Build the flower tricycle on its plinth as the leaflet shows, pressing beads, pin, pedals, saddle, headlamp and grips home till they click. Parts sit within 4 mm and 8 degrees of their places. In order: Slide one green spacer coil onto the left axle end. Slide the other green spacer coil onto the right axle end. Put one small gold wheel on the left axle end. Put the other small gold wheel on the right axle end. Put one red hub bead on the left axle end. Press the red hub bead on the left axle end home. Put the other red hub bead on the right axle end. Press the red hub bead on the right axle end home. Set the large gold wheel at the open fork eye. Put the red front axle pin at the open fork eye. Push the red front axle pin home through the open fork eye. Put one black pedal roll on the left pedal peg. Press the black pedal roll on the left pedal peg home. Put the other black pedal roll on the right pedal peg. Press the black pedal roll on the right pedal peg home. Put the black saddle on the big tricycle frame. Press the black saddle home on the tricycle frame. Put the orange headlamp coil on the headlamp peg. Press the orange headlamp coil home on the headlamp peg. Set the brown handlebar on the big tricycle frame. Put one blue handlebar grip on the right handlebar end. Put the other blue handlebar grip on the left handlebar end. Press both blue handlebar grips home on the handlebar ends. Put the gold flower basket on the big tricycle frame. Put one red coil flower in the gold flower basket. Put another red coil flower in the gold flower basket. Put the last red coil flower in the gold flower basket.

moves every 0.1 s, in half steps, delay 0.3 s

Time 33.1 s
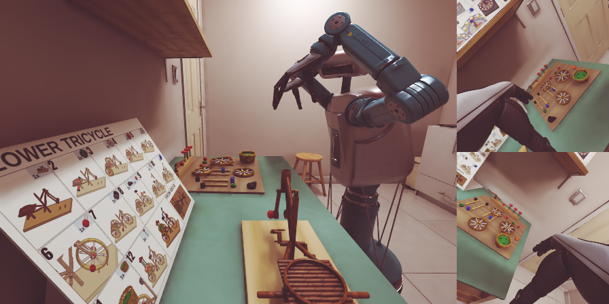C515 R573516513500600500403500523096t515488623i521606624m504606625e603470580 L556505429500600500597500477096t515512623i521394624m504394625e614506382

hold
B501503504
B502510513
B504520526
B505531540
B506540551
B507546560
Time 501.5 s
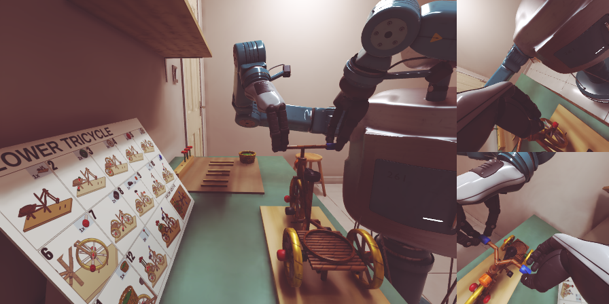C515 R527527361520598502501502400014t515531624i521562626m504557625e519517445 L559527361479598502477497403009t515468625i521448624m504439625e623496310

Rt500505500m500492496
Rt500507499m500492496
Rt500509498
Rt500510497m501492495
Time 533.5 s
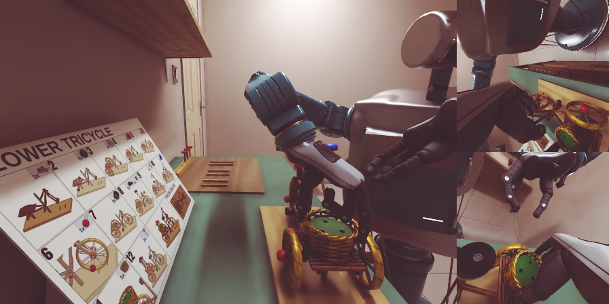C515 R541552324500600499574499433050t515503625i515591626m506545562e528499408 L565535332425566499477473407030t515475624i521431625m504431625e655509281

Rt500499500i500501500
hold
Rt500498500i500502500
Rt500498500i500502500
Rt500496500i500504500
Rt500493500i500506500m500499505
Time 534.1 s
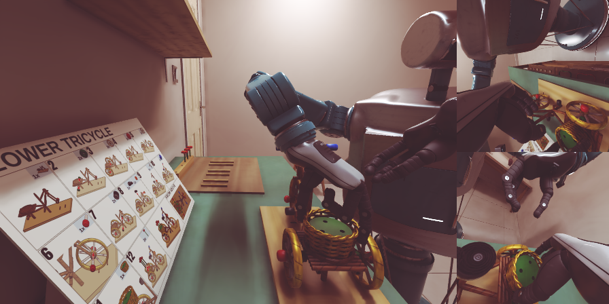C515 R541552324500600499574499433052t515502624i515593626m506545562e528499408 L565535332425566499477473407030t515475624i521431625m504431625e655509281

Rm500498507
Rm500499509
Rm500500506
R500494500m500500505e498504499
R500488500m500500503e497508503
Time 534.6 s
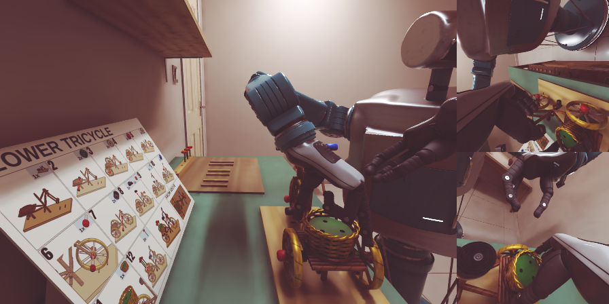C515 R541552324500600499574499433063t515494624i515600625m506543568e528499408 L565535332425566499477473407030t515475624i521431625m504431625e655509281

R500476500e497506501
R500462500e500500500
R500464500e502496501
R498476499e500502500
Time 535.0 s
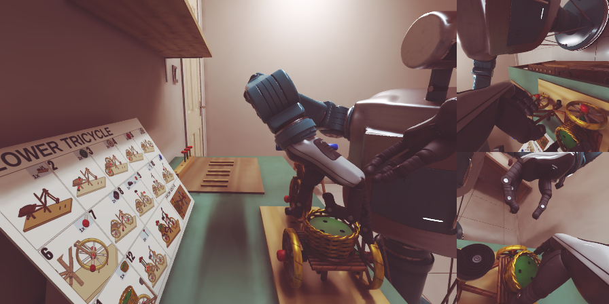C515 R541551324500600499574499433063t515494624i515600625m506543574e527500409 L565535332425566499477473407030t515475624i521431625m504431625e655509281

R500486500
hold
hold
R494496508500504500500t500501500i500501500
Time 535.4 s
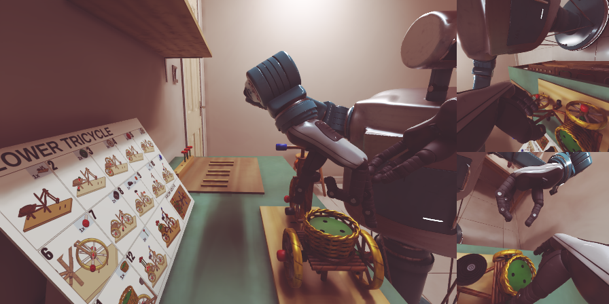C515 R540544324500600498574499433063t515494624i515600625m506543574e527500409 L565535332425566499477473407030t515475624i521431625m504431625e655509281

R485490519499508502500t500507500i500495500
R469482539498516504500t500512500i500490500
R455476556498524504500t500511500
R444472574498530504500t500510500e488480589
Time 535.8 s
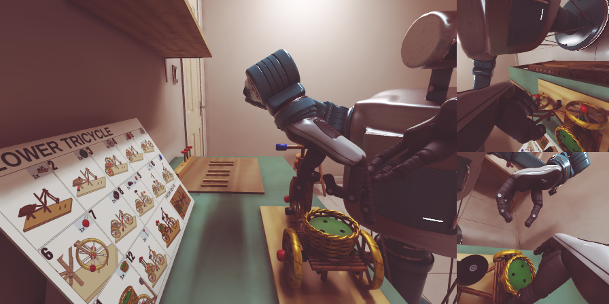C515 R539543326499600498572499431060t515496625i515599626m506543574e526499411 L565535332425566499477473407030t515475624i521431625m504431625e655509281

R440470583498532505500t500511500i500494499
R440472589499534506500t500511500i500490500
R441476592499536506500t500510500i500489500
R444480593501536507500t500502500i500489500e508502598
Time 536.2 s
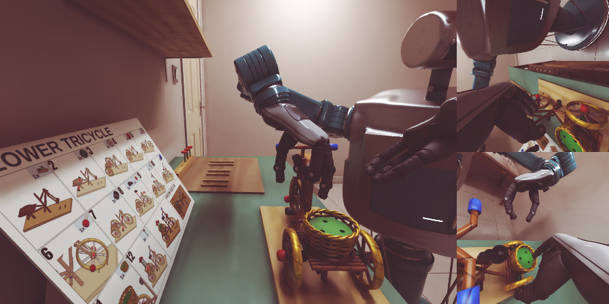C515 R530538338496600497559500419044t515508625i515590626m506543574e524497424 L565535332425566499477473407030t515475624i521431625m504431625e655509281

R448482595501534507500t500501500i500495500e512508594
R451486598501534507500t500502500i500496500e511528591
R450492600501534507500i500498500e511544586
R452494601501536507500t501502499i501495499e514552581
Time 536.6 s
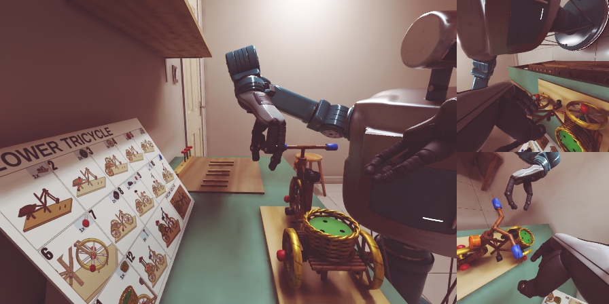C515 R516533360490599498534502406028t515517625i515576626m506543574e525497451 L565535332425566499477473407030t515475624i521431625m504431625e655509281

R454496600499536506500t501506499i501492499m500500498e518556576
R456500601499536506500t500501500i499500500m500501500
R455506603499534506500i499503500m500500501
R454508600499536506500m500500501
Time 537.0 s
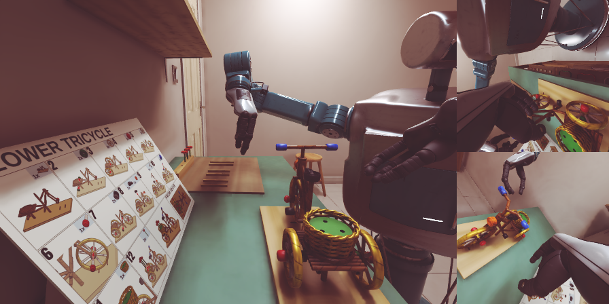C515 R507532379485599501511502401024t515519624i516573625m506543574e527505464 L565535332425566499477473407030t515475624i521431625m504431625e655509281

R454512600500536504500i500501500
R451516598500538504500
R450518596500538504500
R450518591501538503500
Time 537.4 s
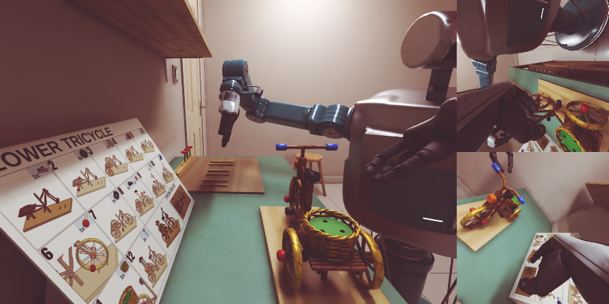C515 R497533400482598503485501401023t515520625i515574625m506543574e533517479 L565535332425566499477473407030t515475624i521431625m504431625e655509281

R449516589501540503500
R448518586502540501500
R447516582502538501500
R446514579504538502500
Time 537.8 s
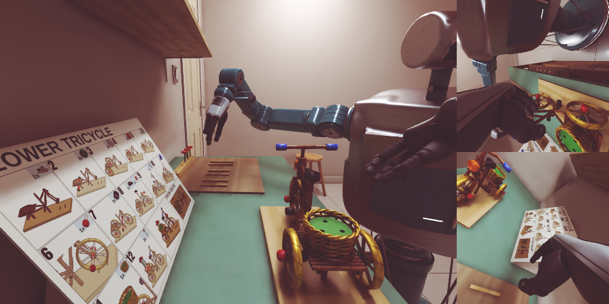C515 R487537421481598508458499409023t515520625i515574625m506543574e539526487 L565535332425566499477473407030t515475624i521431625m504431625e655509281

R446514579505538504500
R447512577505540504500
R446510574505540502500
R445510572507538503500
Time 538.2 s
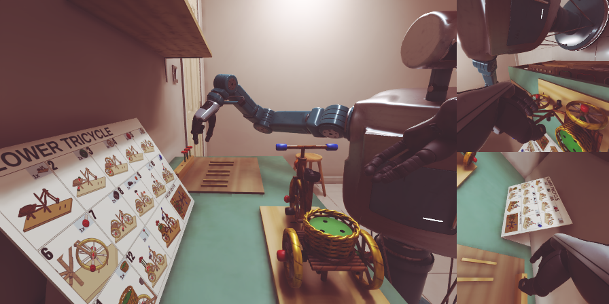C515 R476540438484598514434500425023t515520625i515574625m506543574e543530490 L565535332425566499477473407030t515475624i521431625m504431625e655509281

R445510572508538506500
R448510571508536506500e492496490
R450512565508536506500e488498488
R457518555507530503500
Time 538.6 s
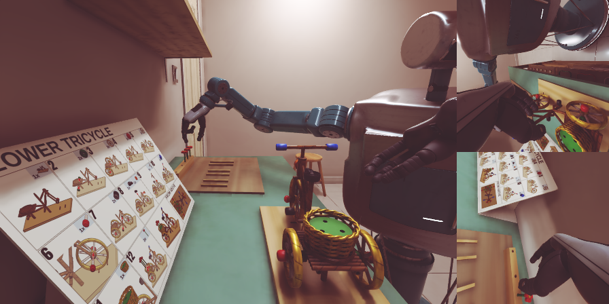C515 R465542455487597522416501446023t515520625i515574625m506543574e543530491 L565535332425566499477473407030t515475624i521431625m504431625e655509281

R467524542505524502500
R479524526505514504500
R491520511503506503500
R497510503
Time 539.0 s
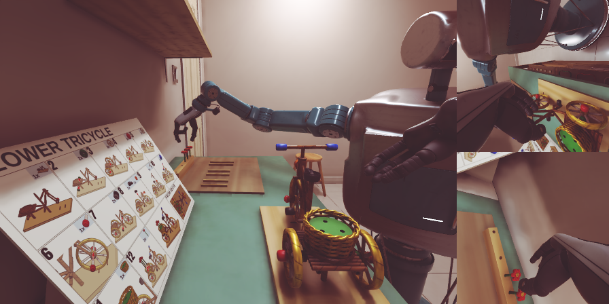C515 R454546469492595530405501470023t515520625i515574625m506543574e541528489 L565535332425566499477473407030t515475624i521431625m504431625e655509281

hold
R500500500500500500500
hold
hold
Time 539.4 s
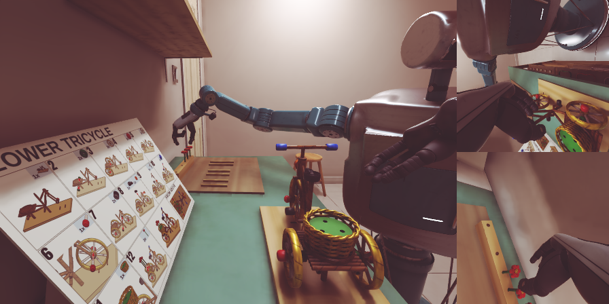C515 R453549471491595531404500473023t515520625i515574625m506543574e542529489 L565535332425566499477473407030t515475624i521431625m504431625e655509281

R500506500
R500516500
R498528499
R500536500
R500534500
R500530500
R501520498
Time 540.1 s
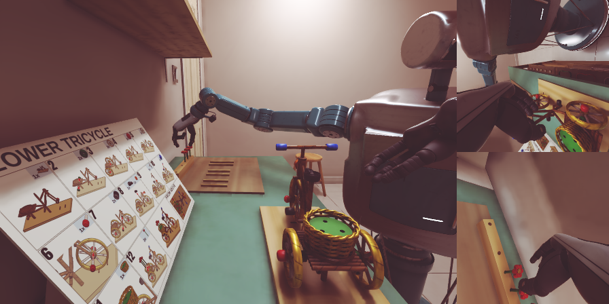C515 R453552471491595531404500473023t515520625i515574625m506543574e542529490 L565535332425566499477473407030t515475624i521431625m504431625e655509281

R500512500
hold
hold
hold
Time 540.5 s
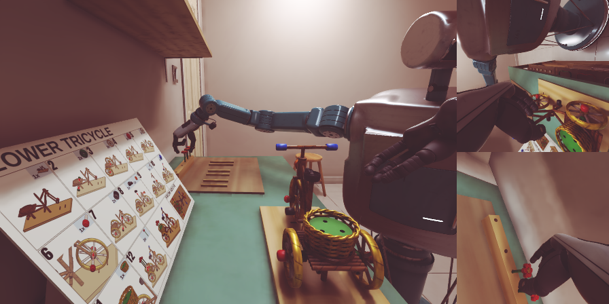C515 R453558471491595531404500473023t515520625i515574625m506543574e544531491 L565535332425566499477473407030t515475624i521431625m504431625e655509281

Rt500506500i500496500
hold
Rt500506500i500495500
Rt500505500i500495500
Rt500504500i500495500
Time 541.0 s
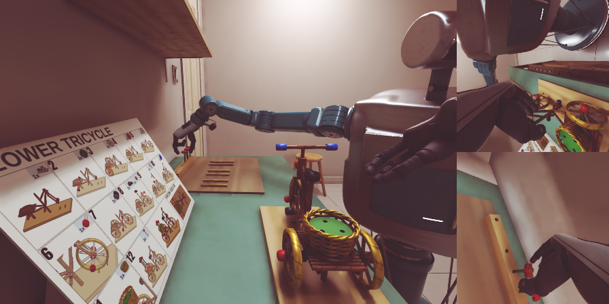C515 R453559471491595531404500473022t515521625i515573625m506543574e544531491 L565535332425566499477473407030t515475624i521431625m504431625e655509281

Rt500505500i500495500
Rt500501500i500499500
R500502500t500504499i500496499m500500499
Rt501507498i501492498m500500497
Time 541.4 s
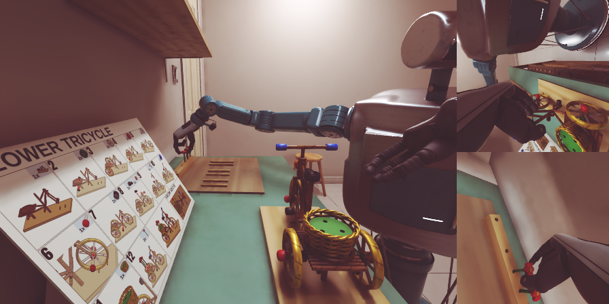C515 R453559471491595531404500473013t515528625i515568625m506543574e544531491 L565535332425566499477473407030t515475624i521431625m504431625e655509281

hold
R500496500t501508498i501491498m500500497
R500490500i501492498m500500497
R500480500m500500497
R500468500m500500497
R501456498
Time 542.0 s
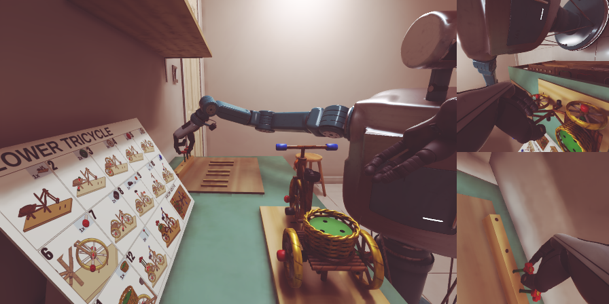C515 R453559471491595531404500473010t515529624i515566625m506543571e544531491 L565535332425566499477473407030t515475624i521431625m504431625e655509281

R502448496500498500500m500500497
R507450490498494504500
R515460482497488507500m500500497
R523472469493482510500
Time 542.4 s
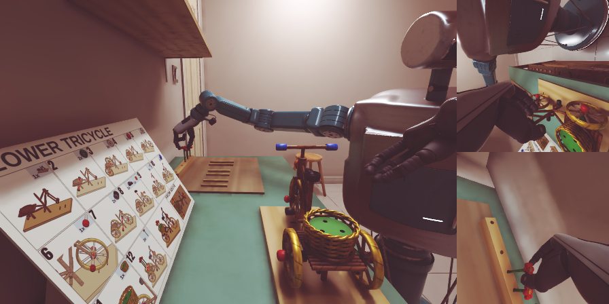C515 R453551471491595531404500472010t515529624i515566625m506544567e542529490 L565535332425566499477473407030t515475624i521431625m504431625e655509281

R531482452491476511500e520526514
R532484435490470513500m500501498
R532482420491468511500
R531480409492470507500
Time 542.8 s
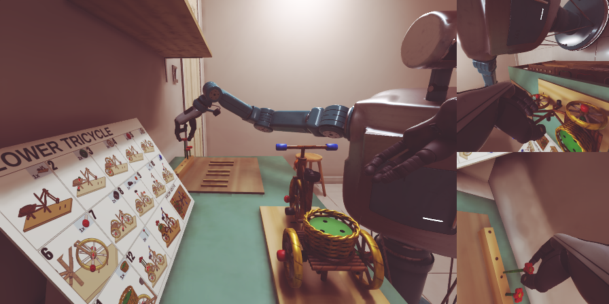C515 R457543465483595526407494463010t515529624i515566625m507544564e545531492 L565535332425566499477473407030t515475624i521431625m504431625e655509281

R528478401491470505500
R523478396493470501500
R521476395494472499500
R520476393496472500500
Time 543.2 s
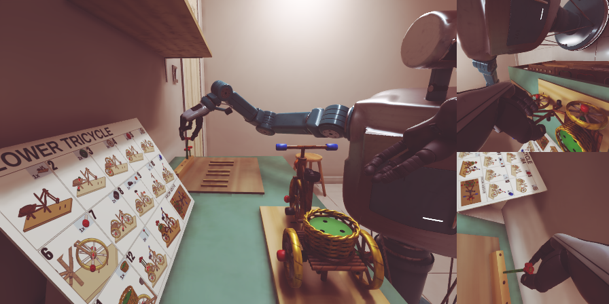C515 R462540450472594517417485446011t515529624i515566625m507545563e546532492 L565535332425566499477473407030t515475624i521431625m504431625e655509281

R520476393494472499500
R521478395495472498500
R523480396496472498500
R526480395496470498500
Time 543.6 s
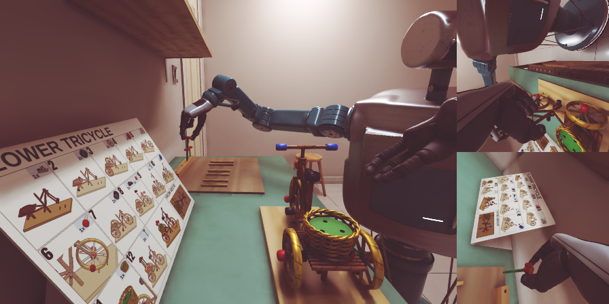C515 R466535428468595507430482431011t515529624i515566625m507545562e541527488 L565535332425566499477473407030t515475624i521431625m504431625e655509281

R528480396496470498500
R531482398496468500500e477464459
R539486399497466501500e483466461
R549490403498466504500e483468461
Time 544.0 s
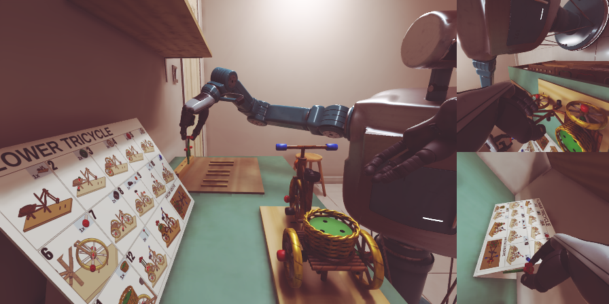C515 R472530402470595497448480417011t515529624i515566625m507545562e532518478 L565535332425566499477473407030t515475624i521431625m504431625e655509281

R556494407498466504500
R564494413499464506500
R573498421503464508500
R579502424505466509500
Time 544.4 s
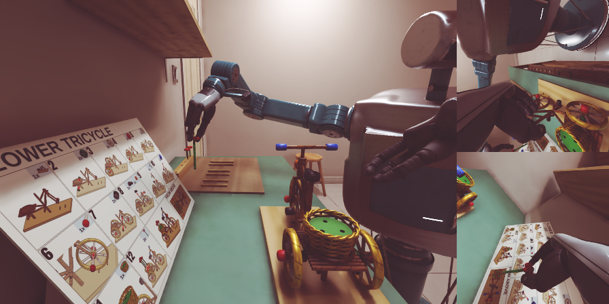C515 R481527380470595488470479407011t515529624i515566625m507545562e528511469 L565535332425566499477473407030t515475624i521431625m504431625e655509281

R584502426505468509500
R587500430507470510500e490472454
R587498430507474508500e494462447
R586496427508476506500e495458434
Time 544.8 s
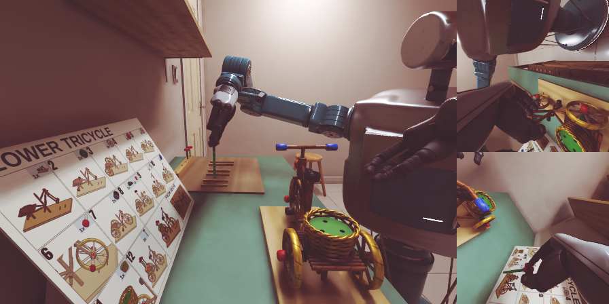C515 R494527365469593483493480402011t515529624i515566625m507545562e526508463 L565535332425566499477473407030t515475624i521431625m504431625e655509281

R582494425511478505500e496460426
R580490422512480503500e501458415
R575486418511484501500e507460407
R569488417511486501500e514464403
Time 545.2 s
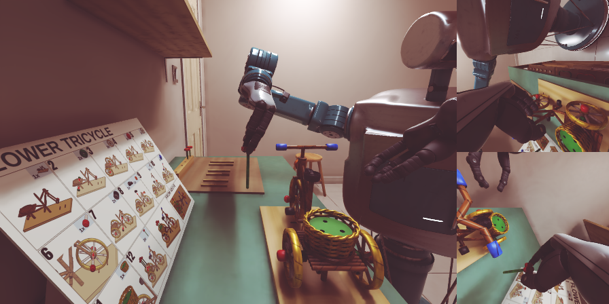C515 R513527350466592482513486402011t515529624i515566625m507545562e524501452 L565535332425566499477473407030t515475624i521431625m504431625e655509281

R564494422511488501500e517472409
R554506435509490500500e518482422
R538522451506492501500e512494444
R520530470e505502469
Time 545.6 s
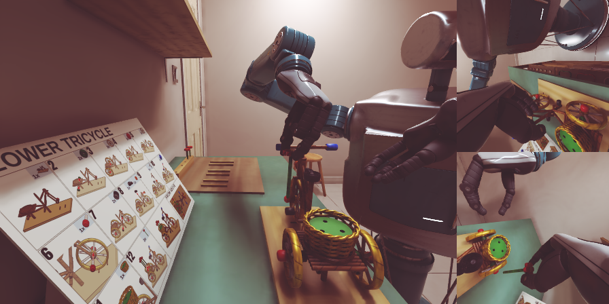C515 R530524331467593487527496404011t515529624i515566625m507545562e527491427 L565535332425566499477473407030t515475624i521431625m504431625e655509281

R510528487500498500500
R503522497
hold
hold
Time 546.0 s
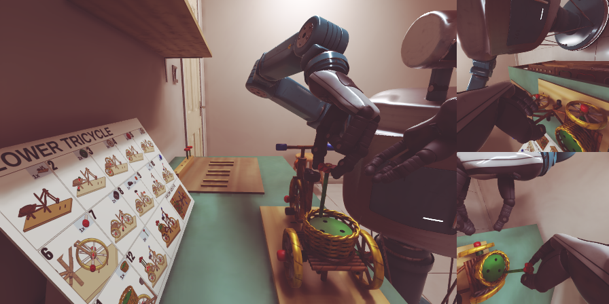C515 R537528322467594489531500405011t515529624i515566625m507545562e528491419 L565535332425566499477473407030t515475624i521431625m504431625e655509281

hold
hold
hold
hold
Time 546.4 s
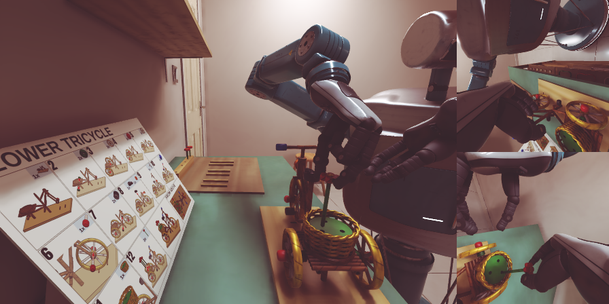C515 R537530322467594489531500405011t515529624i515566625m507545562e528491419 L565535332425566499477473407030t515475624i521431625m504431625e655509281

hold
R500502500499500497500
R497506501
R497508501499500497500
R496510500499500497500
R498510499
R498508499
R500508500
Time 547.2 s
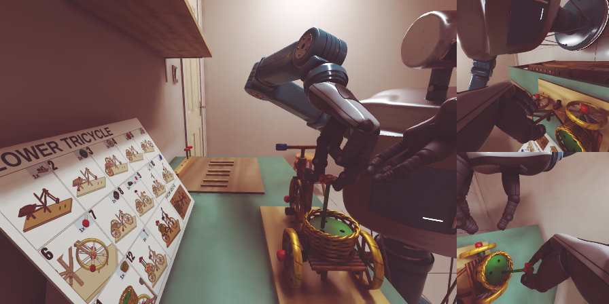C515 R537532322469594489531499405011t515529624i515566625m507545562e527493419 L565535332425566499477473407030t515475624i521431625m504431625e655509281

hold
hold
R500502500
hold
